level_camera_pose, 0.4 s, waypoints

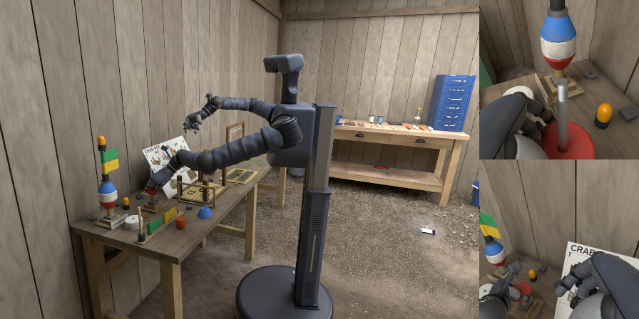R -252 295 1482, -11 77 -63, -99 0 17, 22, tips 15 21 125, 15 73 126, 6 44 74, -10 40 66, -22 39 60. L -423 553 1309, -47 83 29, 47 -5 88, 48, tips 16 -2 125, 15 -86 125, 6 -45 63, -10 -43 56, -22 -42 51. Base. Camera 1428, 1 29 96, 100 -2 0
R437574620489577437401500517022t500500500i500500500m500500500r500500500l500500500 L394638577453583529547495588048t500500500i500500500m500500500r500500500l500500500 B500500500

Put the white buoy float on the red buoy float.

L396635576453583529547495588066t499511500i500485500m500502508r500502506l500502505
